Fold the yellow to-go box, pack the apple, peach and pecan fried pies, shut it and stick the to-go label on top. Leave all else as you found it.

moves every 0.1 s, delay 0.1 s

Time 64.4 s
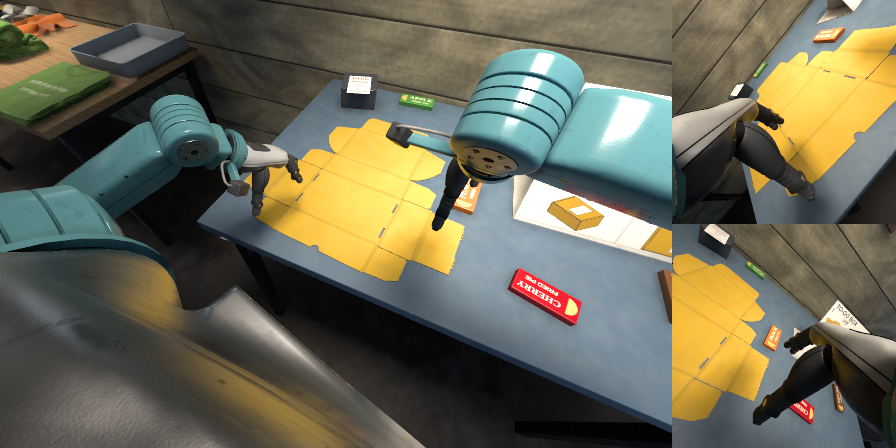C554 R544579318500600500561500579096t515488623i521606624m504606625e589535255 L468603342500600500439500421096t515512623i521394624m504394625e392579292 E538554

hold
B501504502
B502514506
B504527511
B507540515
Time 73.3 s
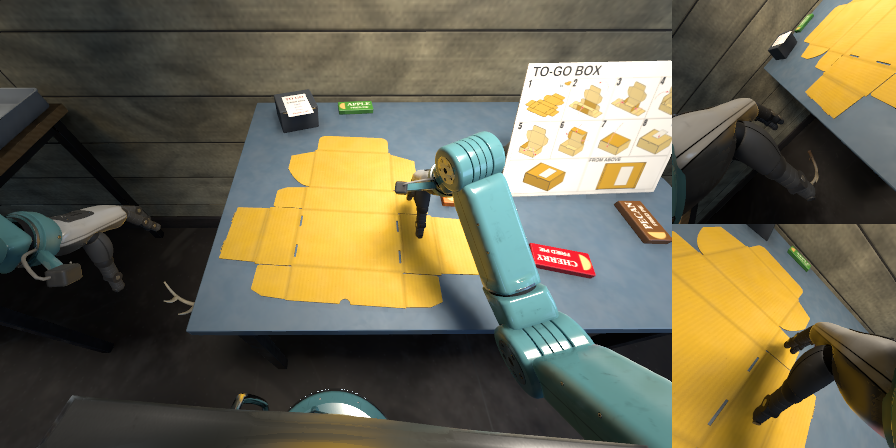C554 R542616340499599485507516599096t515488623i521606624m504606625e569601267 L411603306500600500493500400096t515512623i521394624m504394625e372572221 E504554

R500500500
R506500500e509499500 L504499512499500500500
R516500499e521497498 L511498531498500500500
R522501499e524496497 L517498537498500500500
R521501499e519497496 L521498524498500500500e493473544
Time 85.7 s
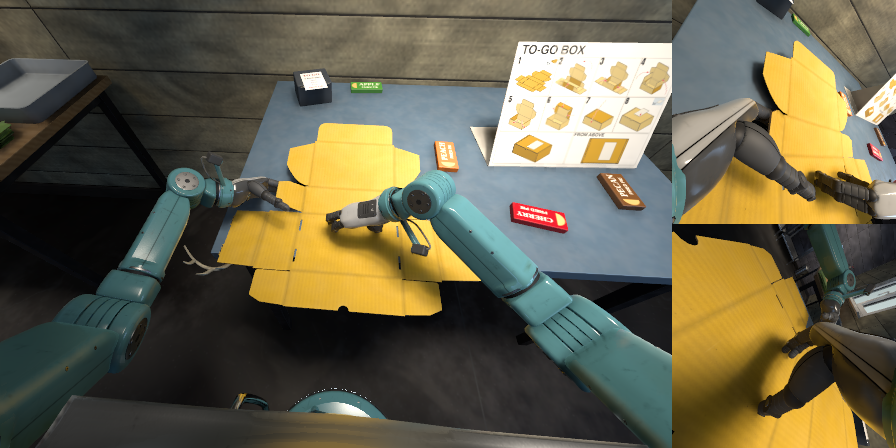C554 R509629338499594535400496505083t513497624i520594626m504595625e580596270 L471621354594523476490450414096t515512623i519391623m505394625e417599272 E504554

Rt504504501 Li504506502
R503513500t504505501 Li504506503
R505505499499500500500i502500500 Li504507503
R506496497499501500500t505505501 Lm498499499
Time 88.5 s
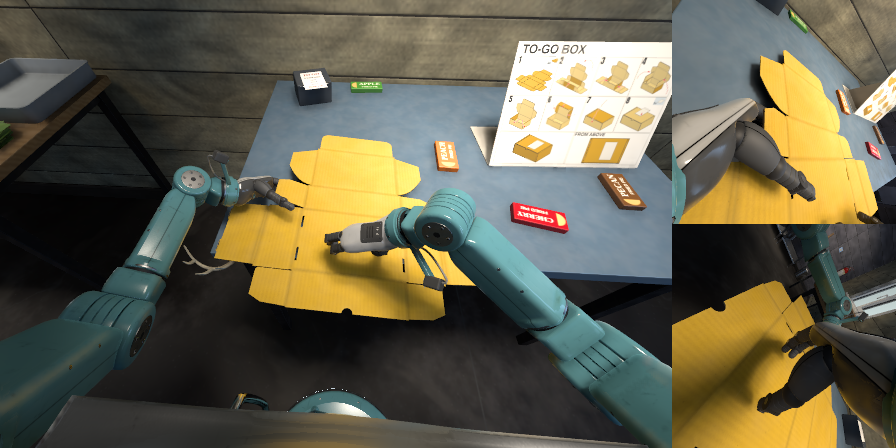C554 R510621322499594534400497507080t515499624i521594625m504595625e586598263 L474621354594522475489449414096t515512623i521394624m504393626e418599273 E504554

R503509533
R502518519
R501521507
R501518502
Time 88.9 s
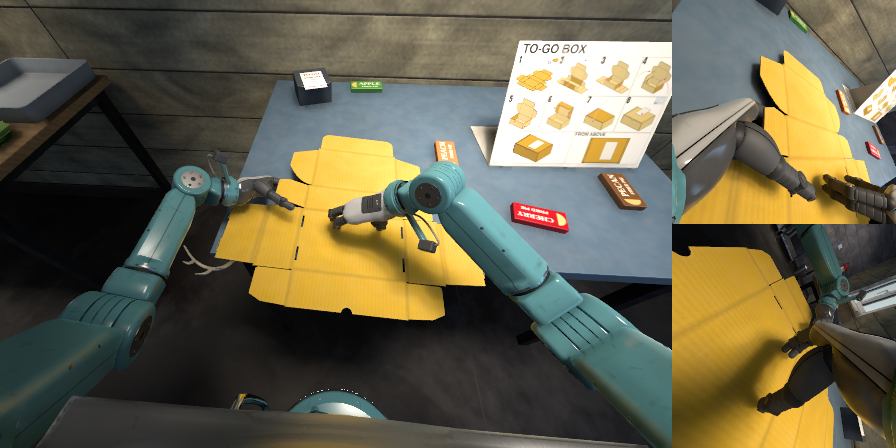C554 R511624336499594534400497506080t515499624i521594625m504595625e581595270 L474621354594522475489449414096t515512623i521391623m504394625e418599273 E504554

R500517500 Li500502501
R500517499
R501515499 Li502505502
Li503506503
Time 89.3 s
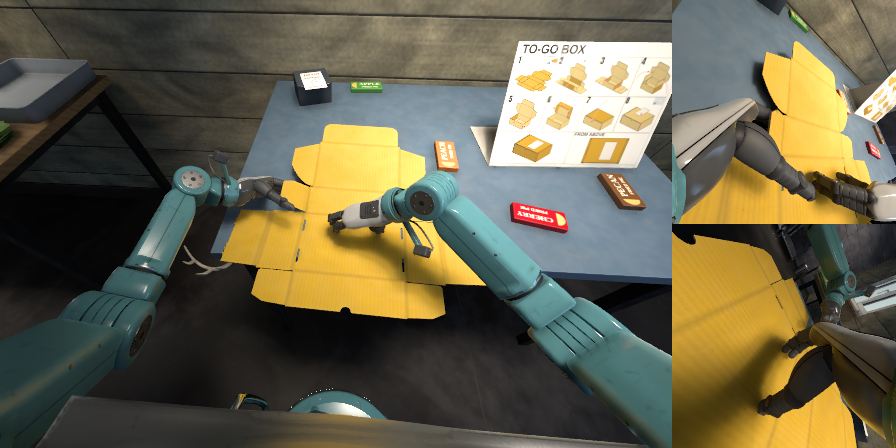C554 R510629337499594535400497507082t513497624i521594625m504595625e581596269 L474621354594522475489449415096t515512623i519389622m505394625e418599273 E504554

R503514500t503503501i501501501 Li503507503
Rt504504501 Li503508503
Li503508503
Rt505504501i502502500 Li503509503
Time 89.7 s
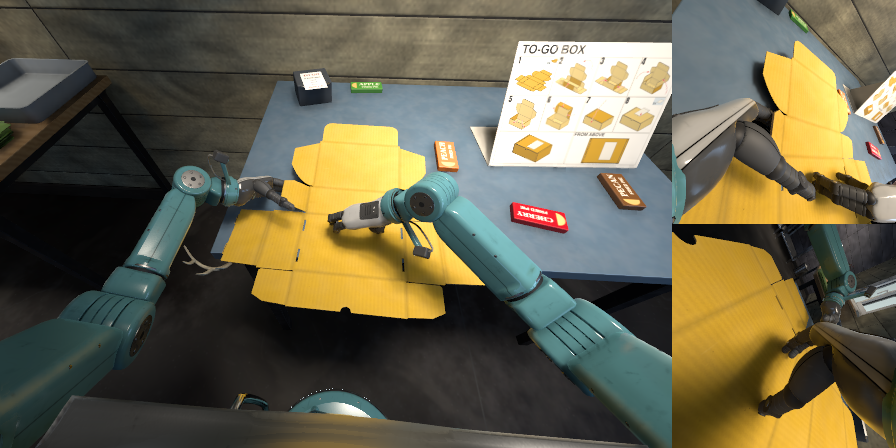C554 R510628337499594535400496507082t513497624i520594626m504595625e581596269 L474621354594523475489449415096t515512623i520391623m504394625e418599274 E504554

R505509500499501500500t505505501
R509500498499502500500 Li503509503
R508489492t506504501 Li503509503m498498500
R504480485i501498500
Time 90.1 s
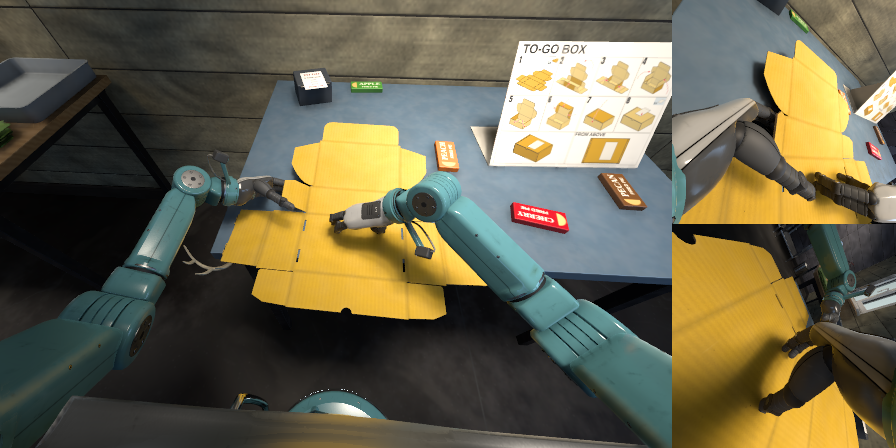C554 R512628336500594535400497508080t513501624i522597625m504595625e582596268 L474621354594522475489449415096t515512623i521394624m504395625e418599273 E504554

R499482473t504501501 Lm499497500
R496491461t498498500i499499500 Li500500501
R495498454t497497499 Li499498500
R495501453 Li499498499
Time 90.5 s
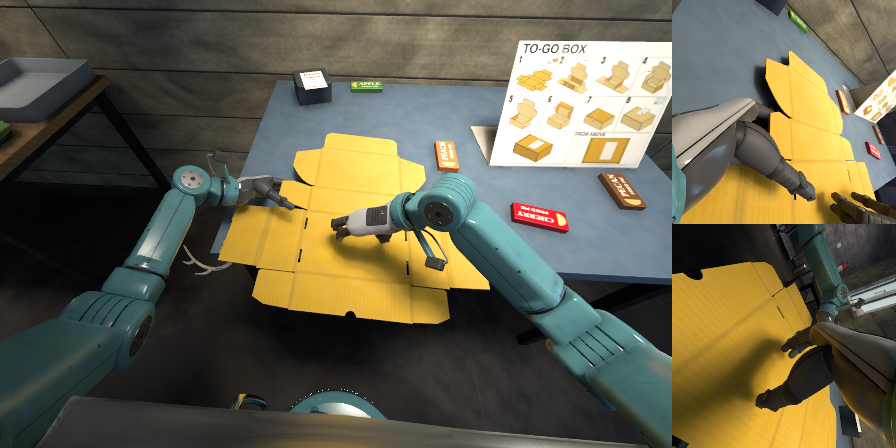C554 R512621325500594535400496508078t519502625i522595626m504595625e586597264 L474621354594522475489450414096t515512623i523400626m504394626e418599273 E504554

R495505455e505511472 Li499497499
R495509459t499499500 Li499497499m500499499
R497514470 Li499497499
R498520484 Li499498499
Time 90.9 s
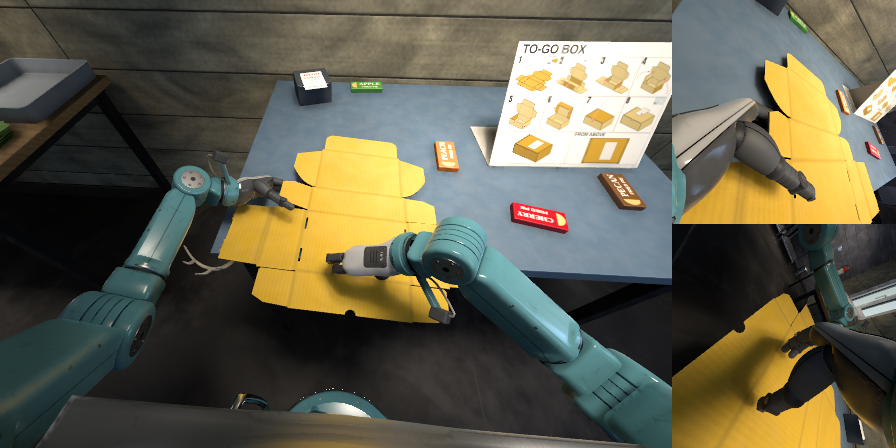C554 R510623307500594535400496508080t516499624i521595626m504595625e589602252 L474621354594522475489450414096t515512623i522396625m504393626e418599273 E504554

R499522494
R500520499
R500514500
hold
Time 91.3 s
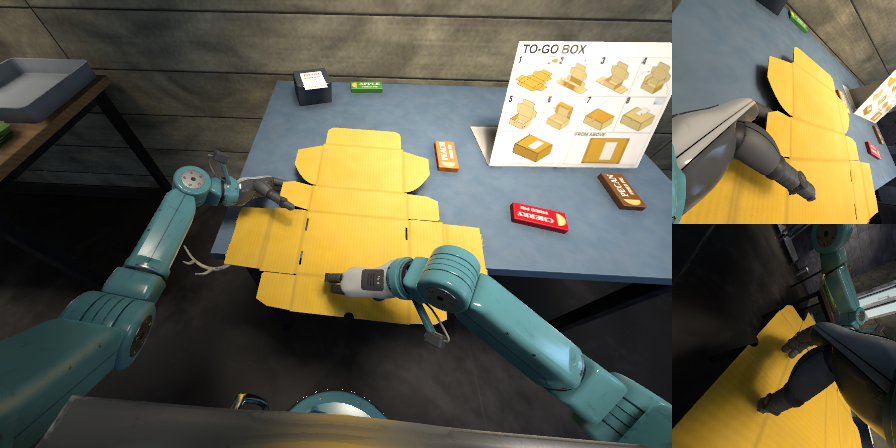C554 R510632302500594535400496508081t515499624i521595626m504595625e590604246 L474621354594522475489450414096t515512623i521394624m504393625e418599273 E504554

hold
Lm500499500
hold
L502500500497502500500
